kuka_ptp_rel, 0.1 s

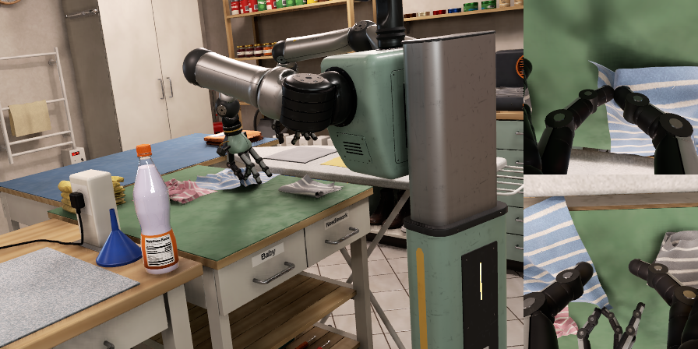R joints 112 5 -127 48 -74 46 -65, 683 -112 996, -4 13 -99, -95 -30 0, 34, tips 0 -26 145, 23 99 133, 0 25 147, -23 102 129. L joints 107 16 -118 73 -62 24 -9, 655 90 918, 6 -15 -99, 93 37 0, 0, tips 0 12 146, 23 -78 145, 0 -4 148, -23 -87 141. Torso joints 685. Base. Camera -897 941 1347, 84 -50 -24, -53 -84 -10

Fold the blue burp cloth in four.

R: GRIP(34.0)
L: PTP_REL {A1 0.50, A2 1.40, A3 0.60, A4 3.45, A5 -0.37, A6 -1.28, A7 1.01}
L: GRIP(0.4)
